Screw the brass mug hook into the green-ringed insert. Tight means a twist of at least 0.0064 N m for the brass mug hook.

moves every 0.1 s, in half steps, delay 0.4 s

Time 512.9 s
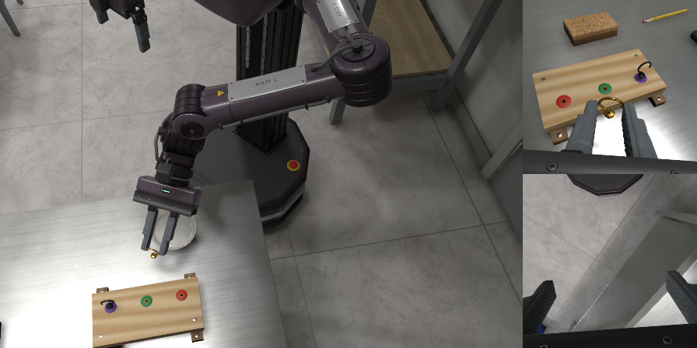C557 R441673442500600500578500437110e425579519 L462713342478556420404500527024e549640392

L495498483
L493502467
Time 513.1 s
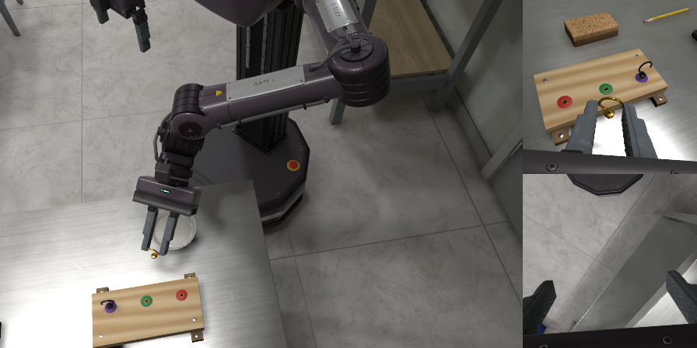C557 R442673442500600500578500437110e425579519 L462713342478556420404500527024e548640392

L490506453
L489512449
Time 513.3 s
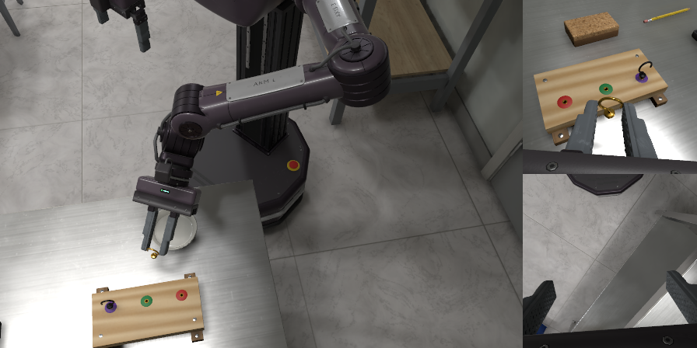C557 R441673442500600500578500437110e425579519 L462713341478556420404500527024e548640392

L489520451
L492528463
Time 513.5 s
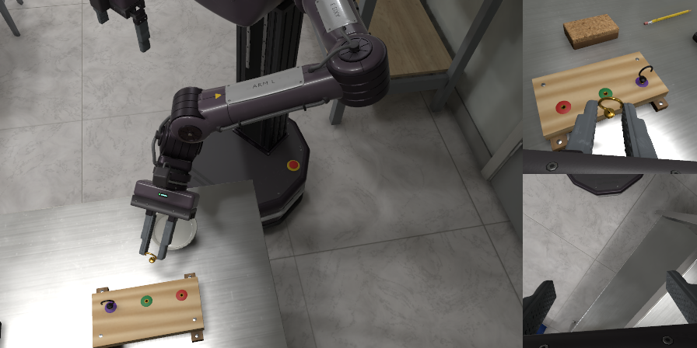C557 R441673442500600500578500437110e425579519 L461713337478556420404500527024e548640392

L494532479
L498526492
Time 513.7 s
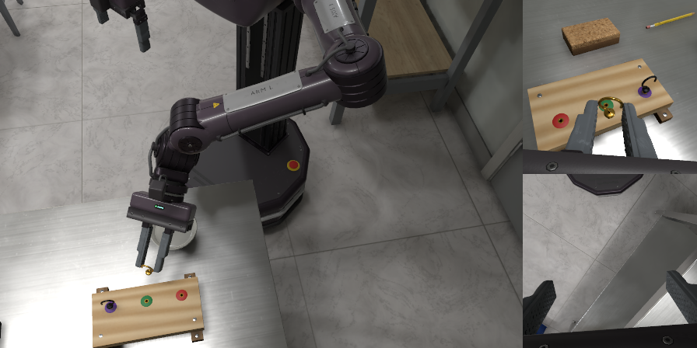C557 R441673442500600500578500437110e425579519 L460715331478556420404500526024e546641391

L499514498502500501500
L501506502
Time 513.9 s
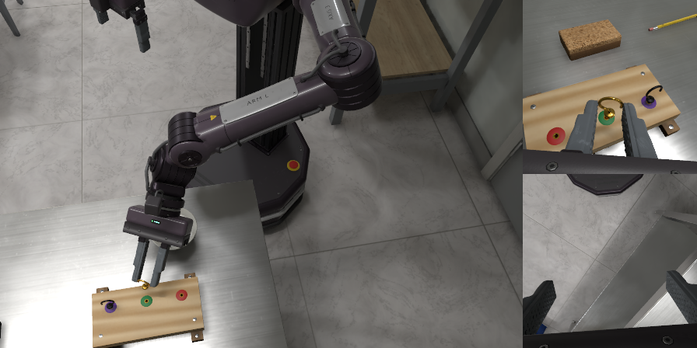C557 R441673442500600500578500437110e425579519 L459718326478556420404500526024e544642391

hold
hold
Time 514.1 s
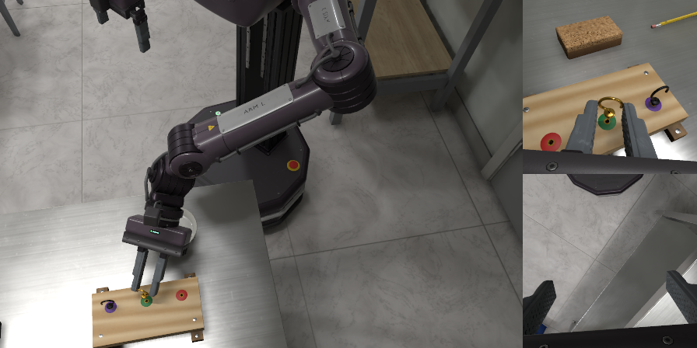C557 R441673442500600500578500437110e425579519 L459721325478556420404500527024e542644391

hold
L501498502498500499500
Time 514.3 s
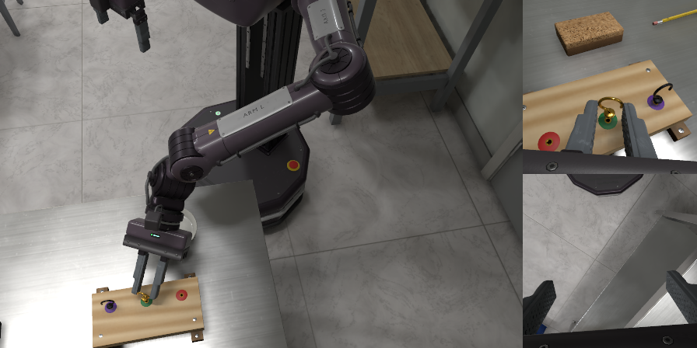C557 R441673442500600500578500437110e425579519 L459723325478557421404499526024e542644391

L501502504
L499504504498502499500
L499502504
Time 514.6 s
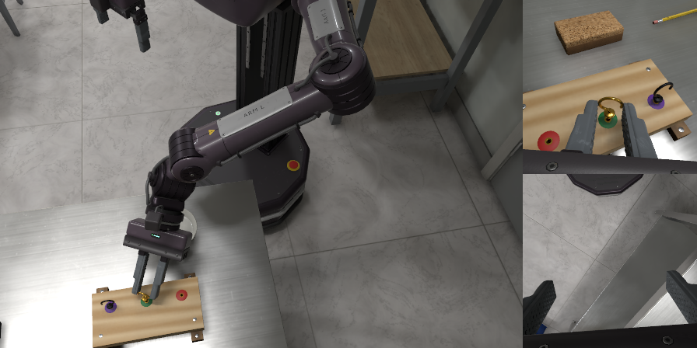C557 R441673442500600500578500437110e425579519 L459723325478557421404499527024e542644391

L501502502
L501502502
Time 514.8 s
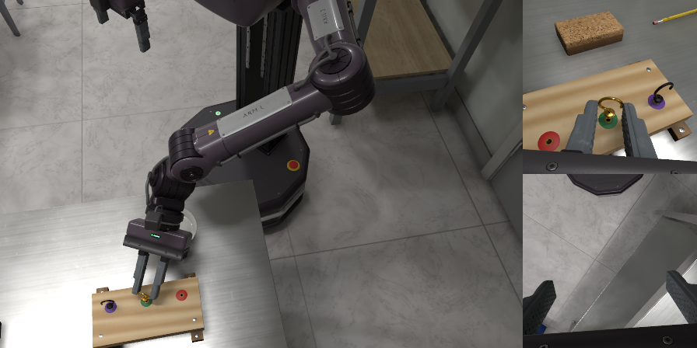C557 R441673442500600500578500437110e425579519 L459723325478557421404500527024e542644391

L501502502
hold
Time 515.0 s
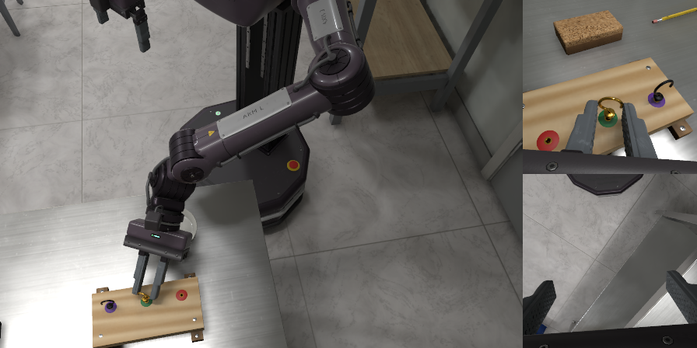C557 R441673442500600500578500437110e425579519 L459724325478556420404501527024e542644391

L499500502
hold
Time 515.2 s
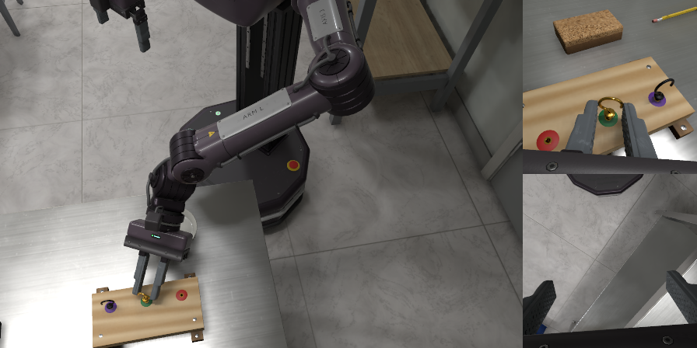C557 R441673442500600500578500437110e425579519 L459724325478556420404501527024e542645391

hold
L501500502502516499500
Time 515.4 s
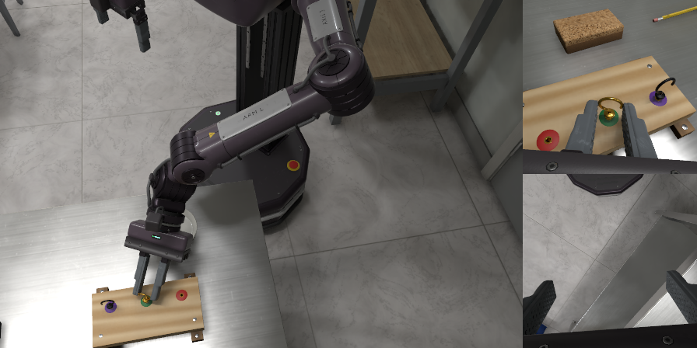C557 R442673442500600500578500437110e425579519 L459724325478556420404501527024e542645391

L501498502502530499510e547502506
L501498502500536500505e556512510
L501496502500534500509e548514510
L501496504500520500500
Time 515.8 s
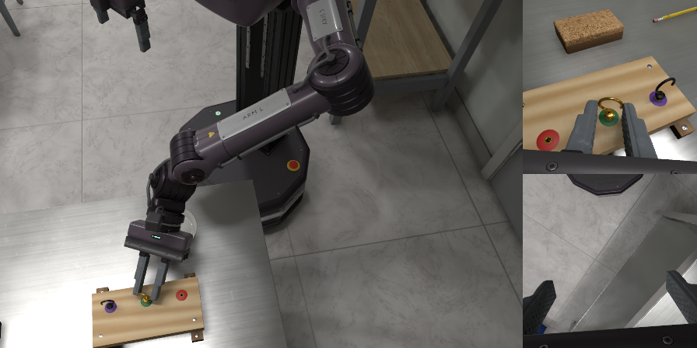C557 R441673442500600500578500437110e425579519 L459724325477556421404501529024e544644391

hold
L499496502
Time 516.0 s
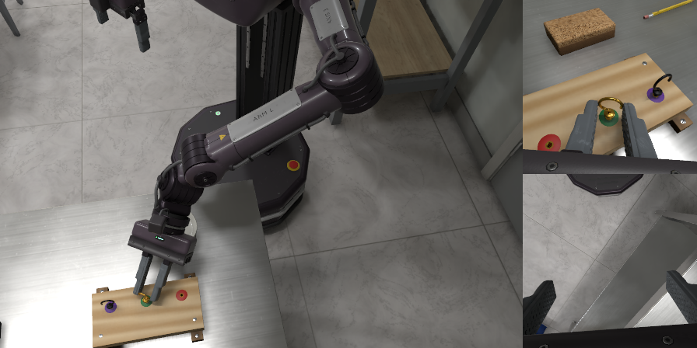C557 R441673442500600500578500437110e425579519 L459724325466557425409501541024e551645392

hold
hold
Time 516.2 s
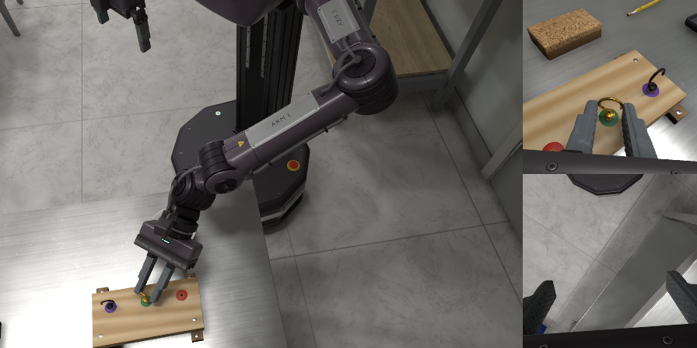C557 R442673442500600500578500437110e425579519 L459724325458557429414500552034e554646393

L503498503
L507498511
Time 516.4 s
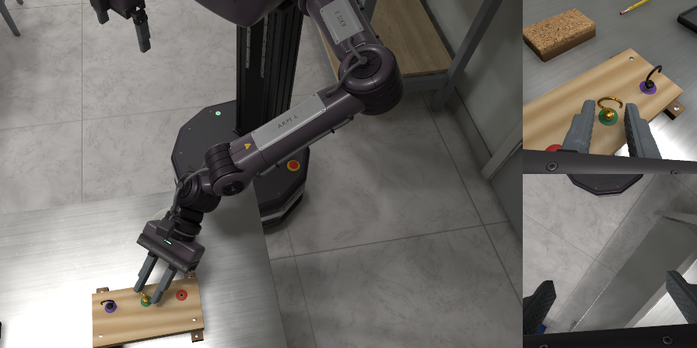C557 R441673442500600500577500437110e425579519 L459724325457557430415500553033e554646393

L507498519501500498495
L501498520503500497500
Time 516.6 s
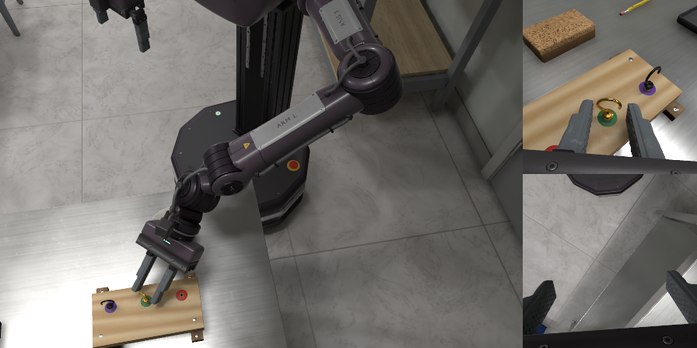C557 R441673442500600500577500437110e425579519 L459724325457557430415500552033e554646393

L493496514504498499500
L490496501504496499500
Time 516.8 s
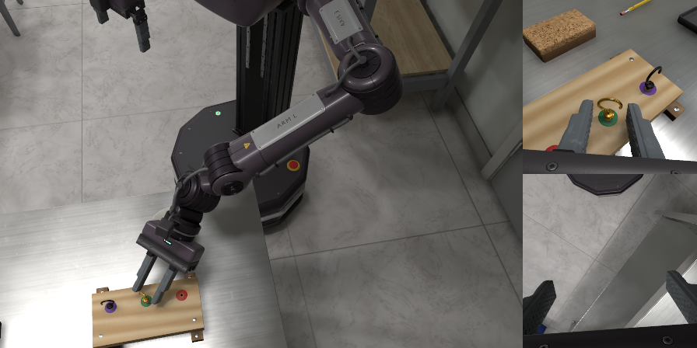C557 R442673442500600500578500437110e425579519 L459724325457557430415500552033e555646393

L489498489503496497496
L485498483
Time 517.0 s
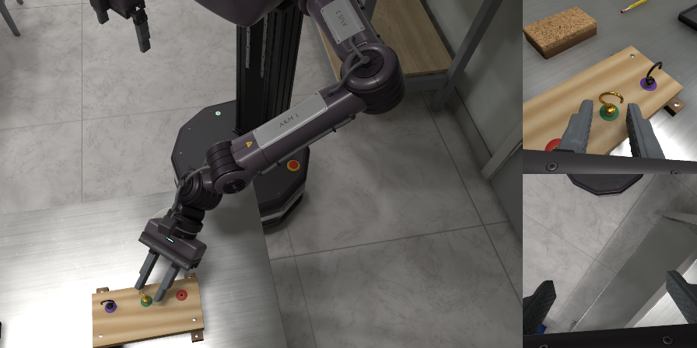C557 R442673442500600500578500437110e425579519 L460724327458558430415501552033e556646393

L486498487500498500500
L505498497
